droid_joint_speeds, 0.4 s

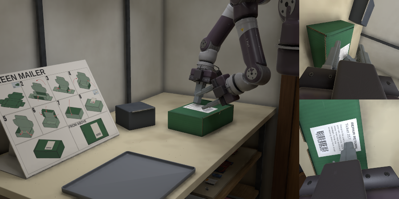R joints -11 53 43 50 37 36 -111, 515 -22 90, 0 37 -93, 100 2 0, 0. L joints -30 49 50 108 27 -84 103, 409 102 132, 86 2 -51, 51 0 86, 40. Torso joints 876. Base. Camera -278 1191 455, 63 -74 -24, -76 -65 0

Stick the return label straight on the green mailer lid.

[-0.34, 0.19, -0.36, 0.09, -1.23, -0.03, 1.36, 1.00, 1.09, -0.21, 0.03, 0.19, -0.94, -0.13, -0.50, 0.57, -0.001, 0.000, 0.000, 0.000]
